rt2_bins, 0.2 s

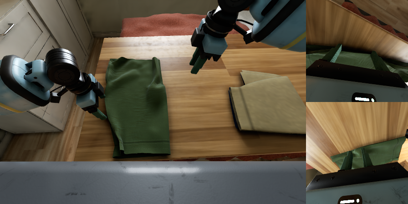R 524 -137 164, 2 16 -99, -100 4 -1, 28. L 452 197 27, 3 -15 -99, 97 24 -1, 90. Base. Head 0 58. Camera 192 0 470, 53 0 -85, 0 -100 0

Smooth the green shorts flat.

0 128 128 128 128 128 128 190 127 132 143 128 128 128 47 128 128 128 128 128
